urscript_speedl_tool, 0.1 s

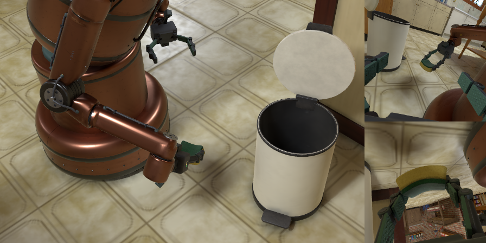R -53 1214 1071, 31 59 74, -92 0 39, 75. L -92 1066 1407, 31 9 -95, -95 -6 -31, 138. Camera 1403, -4 71 71, 100 6 0

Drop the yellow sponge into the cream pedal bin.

speedl(in_tool([-0.143, -0.066, -0.093, 0.09, -0.04, 0.04]), a=5) # right
rq_move(119) # right
speedl(in_tool([0.000, 0.000, 0.000, 0.00, 0.00, 0.00]), a=5) # left
rq_move(0) # left
